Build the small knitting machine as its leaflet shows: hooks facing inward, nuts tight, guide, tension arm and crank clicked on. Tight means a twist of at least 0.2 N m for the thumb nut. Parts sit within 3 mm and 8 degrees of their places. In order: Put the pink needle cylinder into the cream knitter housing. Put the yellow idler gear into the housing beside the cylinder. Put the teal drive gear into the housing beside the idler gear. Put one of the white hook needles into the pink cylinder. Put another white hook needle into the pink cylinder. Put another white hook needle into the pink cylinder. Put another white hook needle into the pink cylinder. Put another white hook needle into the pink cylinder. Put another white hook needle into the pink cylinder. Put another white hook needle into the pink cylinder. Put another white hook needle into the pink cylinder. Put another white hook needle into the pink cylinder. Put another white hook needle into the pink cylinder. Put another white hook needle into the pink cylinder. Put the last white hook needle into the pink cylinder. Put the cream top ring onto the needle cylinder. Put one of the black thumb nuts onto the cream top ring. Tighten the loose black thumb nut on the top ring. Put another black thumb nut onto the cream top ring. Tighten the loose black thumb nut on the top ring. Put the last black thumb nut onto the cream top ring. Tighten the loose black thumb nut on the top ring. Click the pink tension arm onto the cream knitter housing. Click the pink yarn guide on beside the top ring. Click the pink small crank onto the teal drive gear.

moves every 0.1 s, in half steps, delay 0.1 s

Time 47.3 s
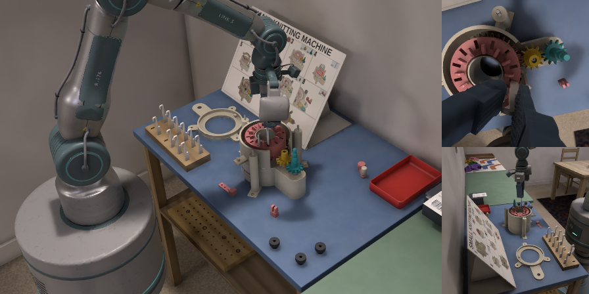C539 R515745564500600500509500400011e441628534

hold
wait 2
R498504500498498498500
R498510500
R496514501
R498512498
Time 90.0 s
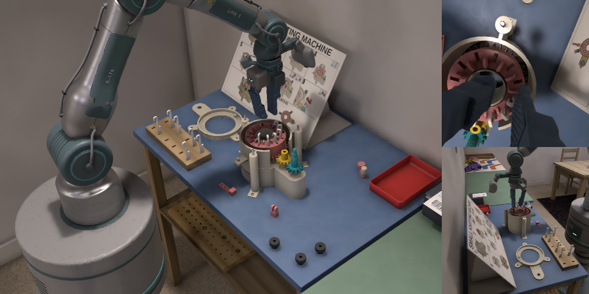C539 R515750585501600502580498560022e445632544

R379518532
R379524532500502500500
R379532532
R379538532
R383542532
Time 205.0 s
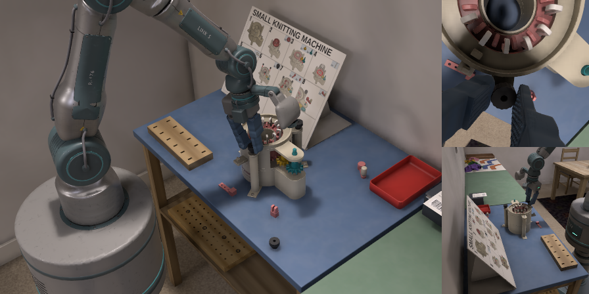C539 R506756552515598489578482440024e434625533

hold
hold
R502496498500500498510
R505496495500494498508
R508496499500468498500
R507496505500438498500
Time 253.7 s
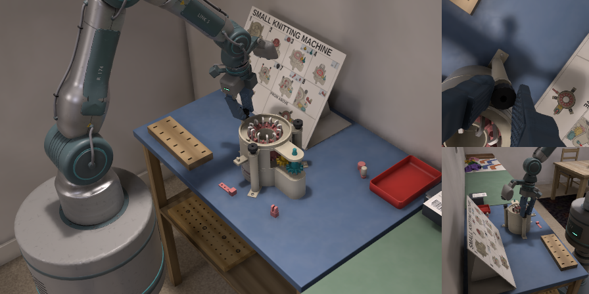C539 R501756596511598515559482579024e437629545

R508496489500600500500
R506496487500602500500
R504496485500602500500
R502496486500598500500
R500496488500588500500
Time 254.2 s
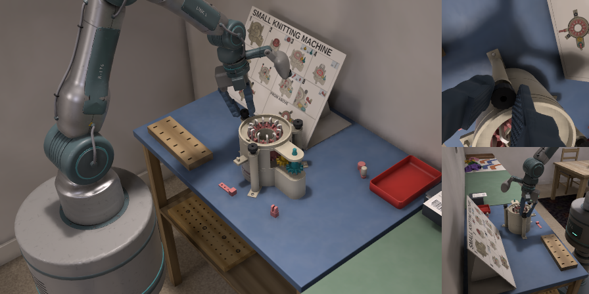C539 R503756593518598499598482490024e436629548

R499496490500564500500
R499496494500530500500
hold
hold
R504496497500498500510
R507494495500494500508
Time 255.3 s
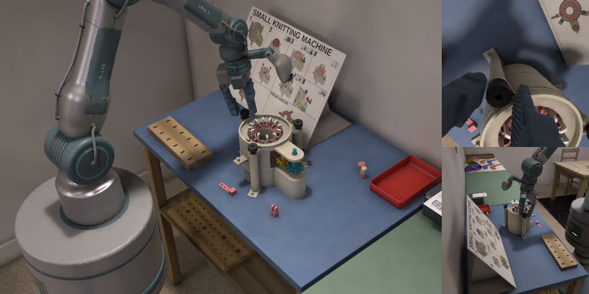C539 R504756593518598498598482490032e437629548

R494498513502396500500
R492498511502398500500
R489496510502398500500
R487496508502396500500
R485498506500394500500
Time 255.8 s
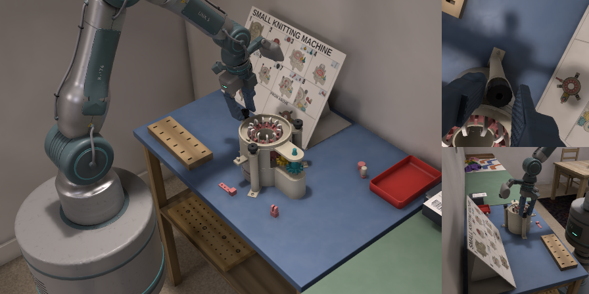C539 R502756597512598514566481573032e437629545

R484498504500394500500
R482498501500392500500
R481498497500392500500
R483498494500394500500
R487498494500406502500
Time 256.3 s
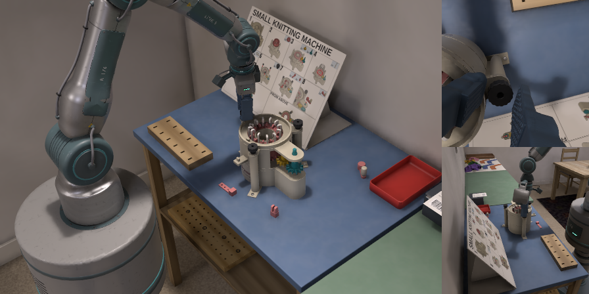C539 R498756598497598518475482595032e440630545

R489498492500422502468
R495500491500452502500
R499498492500484500500
R502498500500522500500
R505496503500558500500
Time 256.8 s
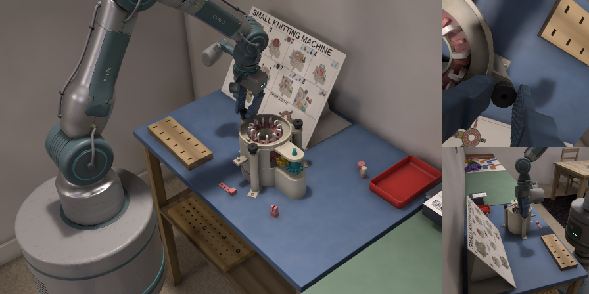C539 R497756596487598513428482567024e443632547

R507498505500588500500
R511498504500608500500
R512498502498614500500
R512498500500614500500
R512498498500610500500
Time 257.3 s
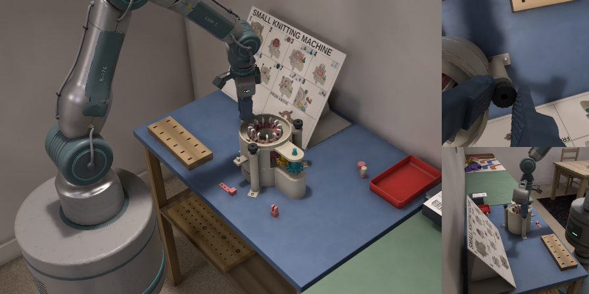C539 R499756597500598519497481598023e440630545

R512498496500606500500
R509498495500602500500
R509498493500600500500
R507498491500598500500
R505496493500580500500
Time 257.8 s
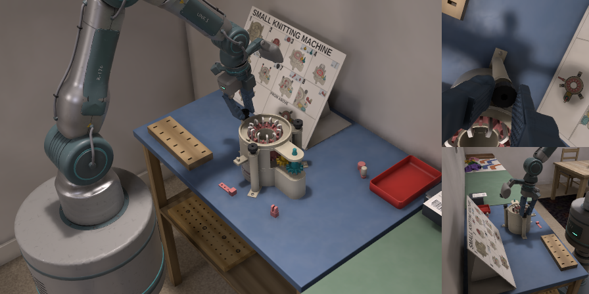C539 R502756595515598511579481558024e436628545

R503496495500558498500
R504496497500532498500
hold
R502498502502506500500
hold
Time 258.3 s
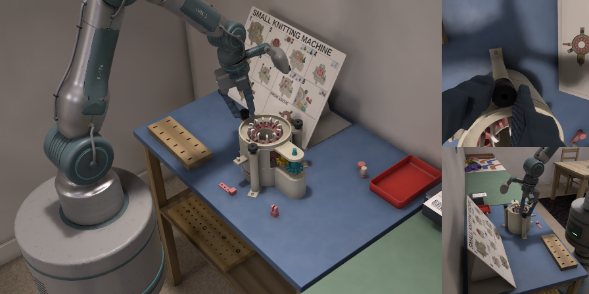C539 R503756594518598504596482520023e436629547

hold
R502498502500502500510
R502498502500502498507
hold
R502498500
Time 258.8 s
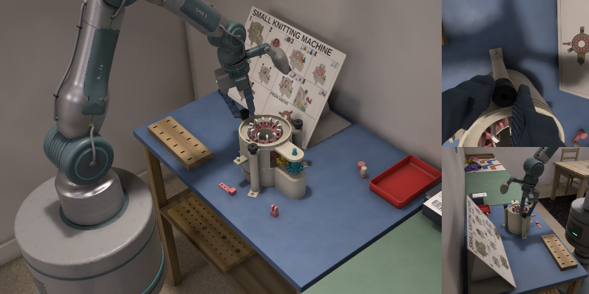C539 R503756594518598504596481519027e436629547

R500496498
hold
hold
hold
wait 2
R497470494500494500500
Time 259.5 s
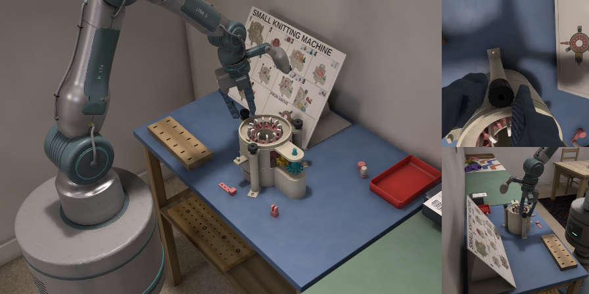C539 R503756594519598504596481518031e436629547

R494444487500484500494
R485452468500456498500
R476478449500426498500
R475496439500412498500
R474500437500412498500
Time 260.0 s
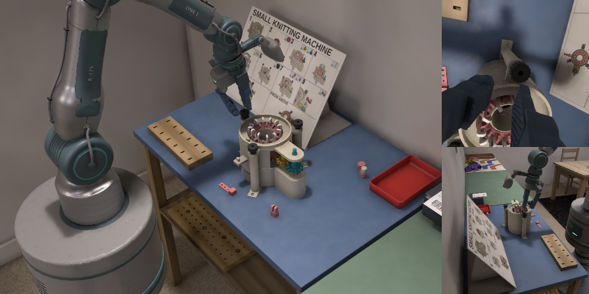C539 R500748587517598511582480554025e429624539

R473504439499412496500
R473508441501414496500
R473514441502414498500
R473526441502414498500
R471542440502414498500
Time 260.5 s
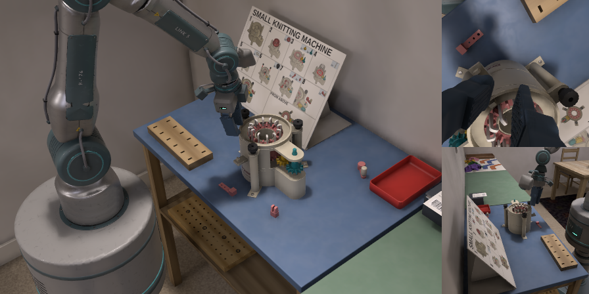C539 R493750571508597522518477596025e425622530

R471556440502414498500
R470576438502412498500
R471592440500416500500
R477594455500436500500
R484584472500460500500
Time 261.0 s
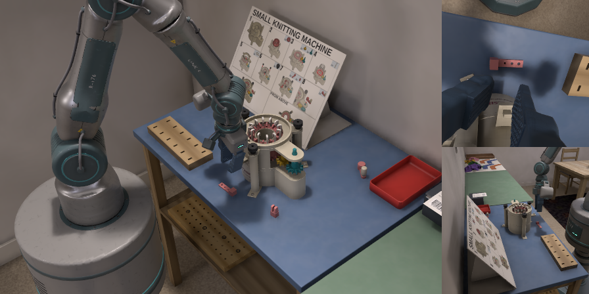C539 R486770555491597523447476581025e439626528

R492568485500482498500
R495552495
R498528500
hold
hold
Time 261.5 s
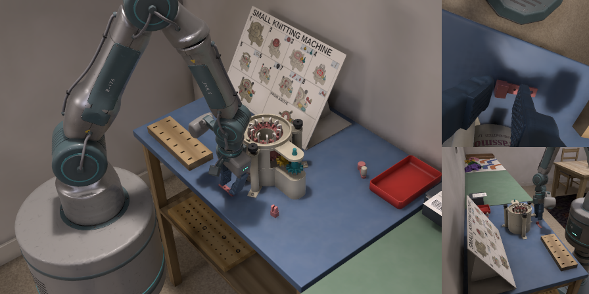C539 R485784553489597522437476574025e455634530

hold
hold
hold
R496498503
hold
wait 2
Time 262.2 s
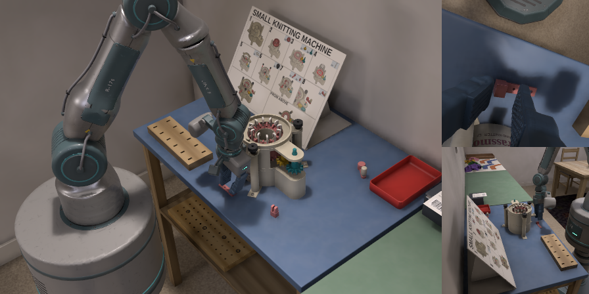C539 R484784553489597522437476574025e455634531

R496518501
R494536499498500500500
R498540498
R501528496500500500500
R499514496
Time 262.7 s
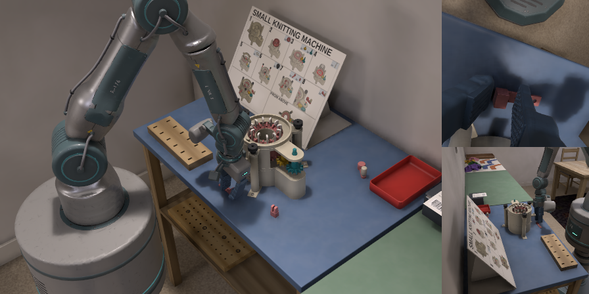C539 R484790553488597521437476574025e460638532

hold
hold
R498498500500500500475
hold
hold
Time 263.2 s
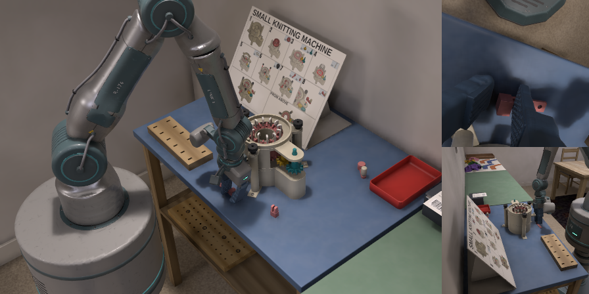C539 R484792552488597522437476574025e462639532

hold
hold
hold
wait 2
R498472500
R500444500
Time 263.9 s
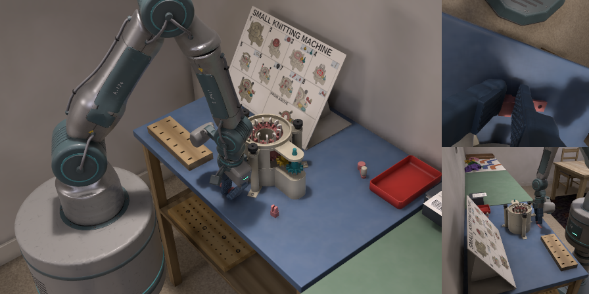C539 R484792552488597522437475574012e462639532

R503422493
R511424482
R539454452
R567490421
R581510405
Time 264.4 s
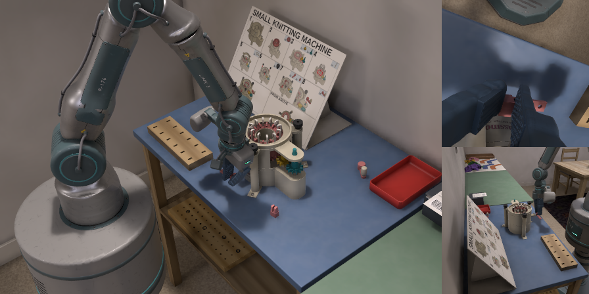C539 R488777548489597522437476574012e450631527

R581514403
R579518405
R579526407
R577532410
R574538412
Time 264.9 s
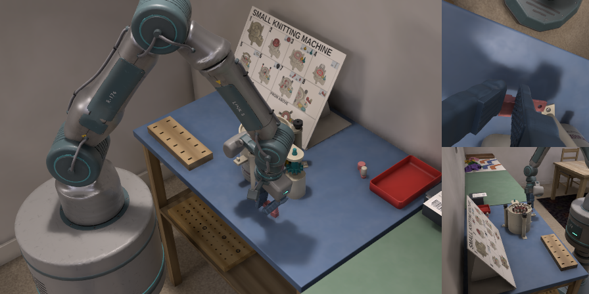C539 R509781523488597523437475574012e464640513

R558538429
R541534449
R520520475
hold
R498498500
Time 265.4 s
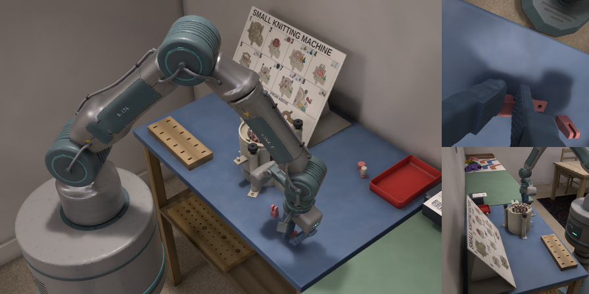C539 R522790507488597522437475574012e475651504

hold
hold
R498506500
R498510500500500500513
R498508500
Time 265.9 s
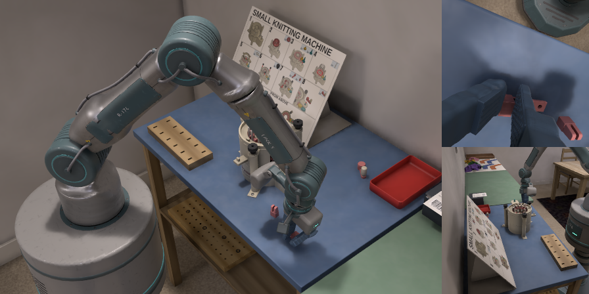C539 R523790506488597522437476574012e475651504

hold
hold
hold
hold
R496474501500504498500
R496454503498512498500
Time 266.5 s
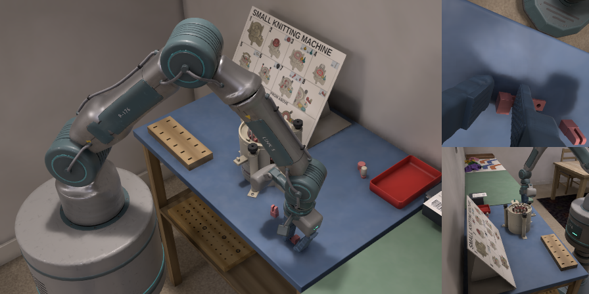C539 R523792506488597522437476574025e476652504

R501454506493540497500
R507472509489570496500
R509486509487588496500
R507494509488592498500
R507496509486592500500
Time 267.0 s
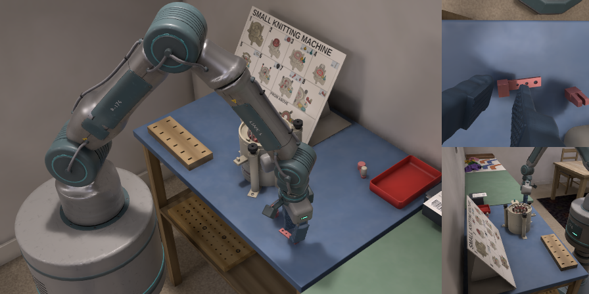C539 R524784508498598518468482593025e468644507

R505496509484592502500
R505496509486592502500
R503498508488588504500
R501504506491574505500
R501510504493558505500
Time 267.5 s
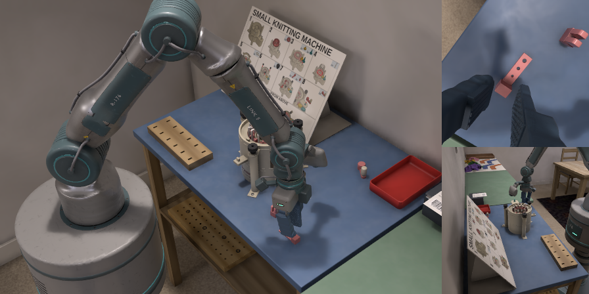C539 R526784510506600503549494587025e467642514

R501508504494534503500
hold
hold
hold
hold
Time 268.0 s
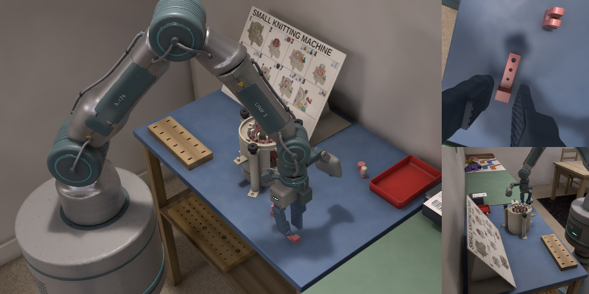C539 R527786511503600497576500565025e469644516

R498518500502500500500
R498536498502502500500
R497538496
R495526497
R494512499
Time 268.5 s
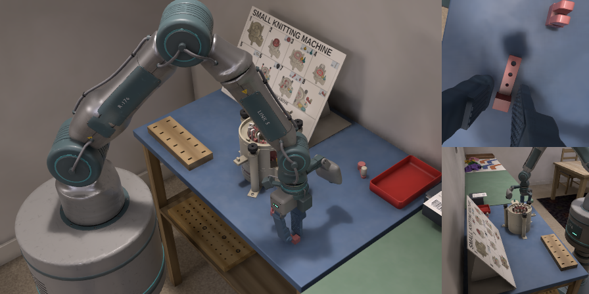C539 R527792511502600498577500564025e473647515

hold
hold
R498498500500500500475
hold
hold
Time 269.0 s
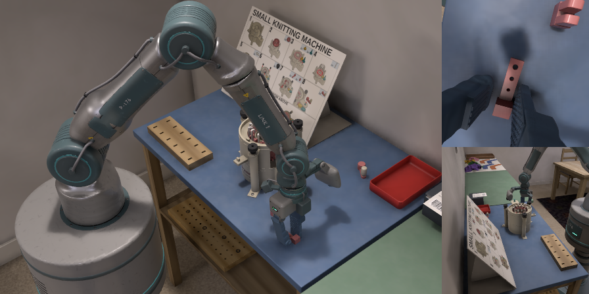C539 R526794510503600498577499564024e474648515

hold
hold
R498496500
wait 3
R493470505500494500500
R486440514500486500500
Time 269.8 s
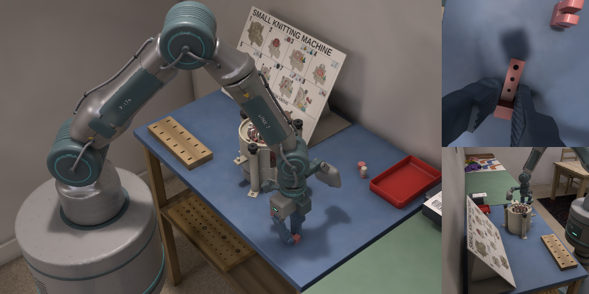C539 R526794510502600498577500564016e474648515

R469418537500470498500
R454412557500452500500
R444410573500438500500
R439412578500434502500
R437416578502432502500
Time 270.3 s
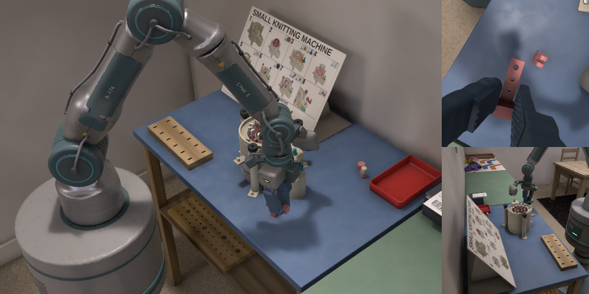C539 R518774522504600498551499586016e456634521

R437416580503430504500
R435418580501430504500
R434422583500430502500
R428446590502424502500
R427474594502420502500
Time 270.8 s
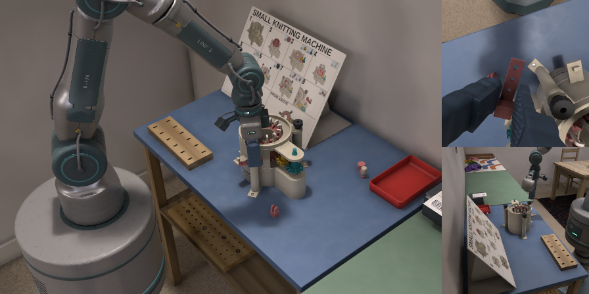C539 R504755541505600500496500600016e431623526

R437508580501432504500
R454532559500450502500
R476550530502472502500
R491556509
R498558500
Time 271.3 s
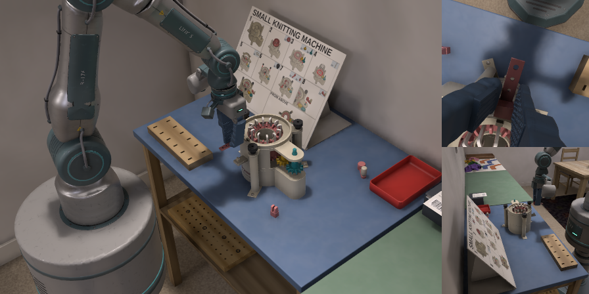C539 R489754561503600501442501582016e427623531

R498552498
R498530500
hold
R498498498
R498498498
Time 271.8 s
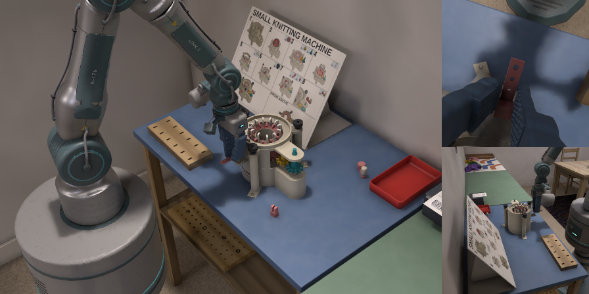C539 R489766561503600502441500581016e435626535

hold
hold
R498506500502502500500
R500514500
R500518500502502500500
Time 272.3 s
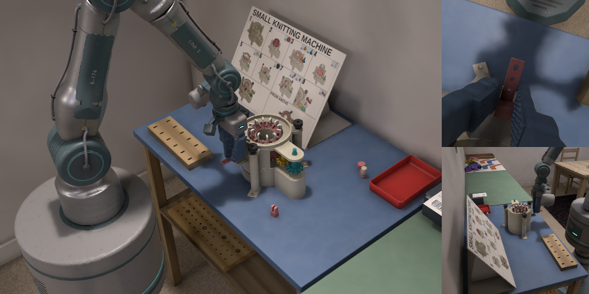C539 R489767561503600503442499581016e435626535

R500514500502500500500
R498508498
R498502500
hold
hold
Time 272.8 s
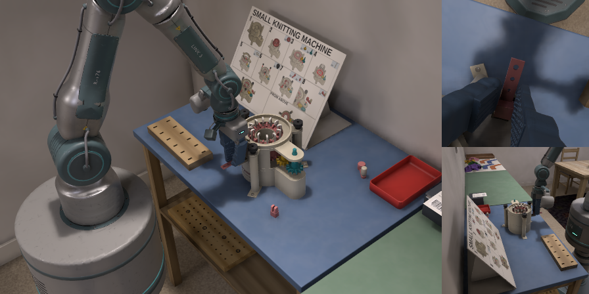C539 R489770561503600504442498581016e438627536

R498504500
R500512500
R500516500
R500518500
hold
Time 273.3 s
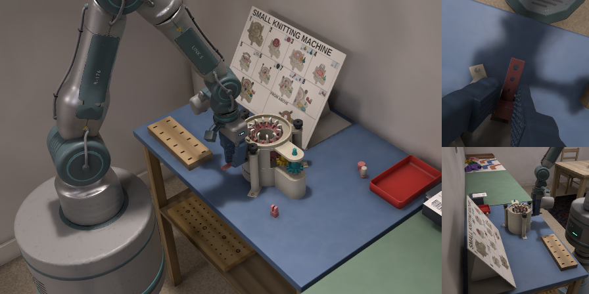C539 R489771561503600504442498581016e439627536

R498518500
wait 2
R498506500
R498494500
R498492500
hold
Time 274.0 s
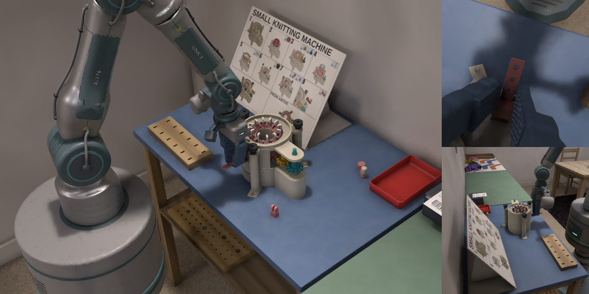C539 R489771561503600504442498581016e439627536

hold
R498492500500500498510
R498492502500500498506
hold
hold
hold
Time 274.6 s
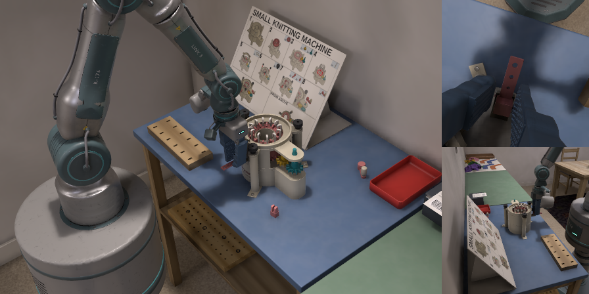C539 R489770561503600504442498581023e438627536

hold
hold
hold
R497498496
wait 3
R498470500
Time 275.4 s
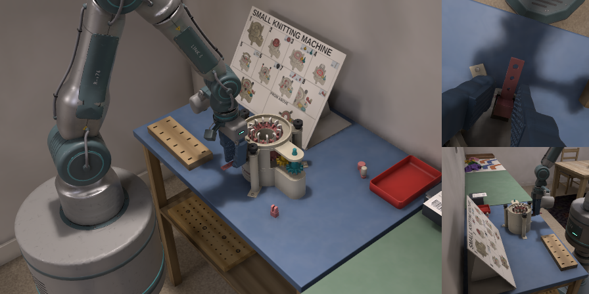C539 R489770561503600504442498581023e438627536

R498440500
R496418501
R499416496500494502503
R515430478501468504500
R532450457501436504500
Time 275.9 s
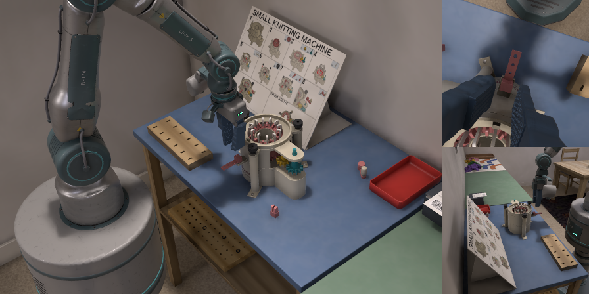C539 R489754561503600505438498579023e427623530

R546476441501412506500
R550498432499400506500
R552530429499396506500
R550558430497398507500
R546582432495402505500
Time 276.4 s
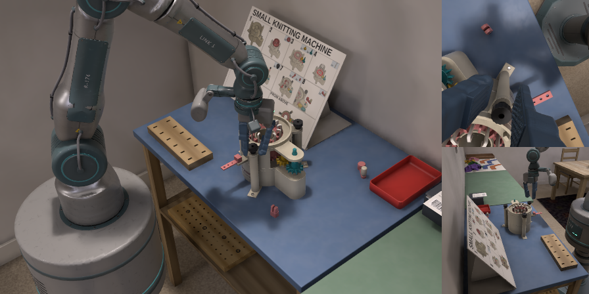C539 R500752546495600505401494516026e434624527

R545592437494406503500
R543592439494412503500
R538588444494420501500
R526578460494442499500
R515562478496466499500
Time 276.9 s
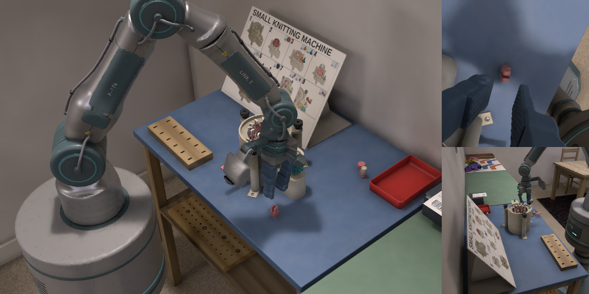C539 R513777528490599494426489433026e459636526

R505536491498486498500
R500512498
hold
hold
hold
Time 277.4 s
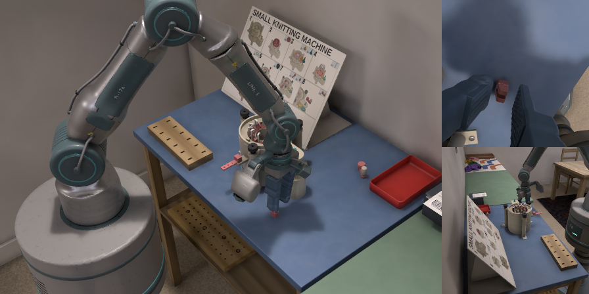C539 R514783526492599491433488427026e465641526

hold
R498512500500504498500
R496526503500508498500
R496534503500508500500
R498532502
R500530502
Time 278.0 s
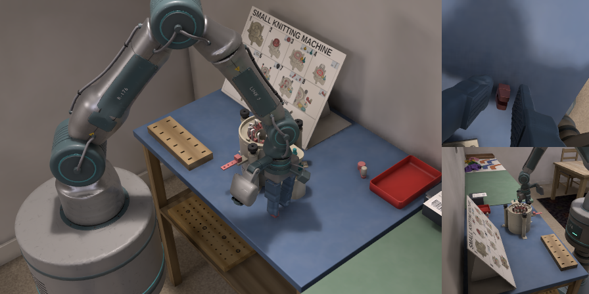C539 R514788527492599492430488430026e468644527

R500524502
R500512502
R498502502
hold
R496498501500500498474
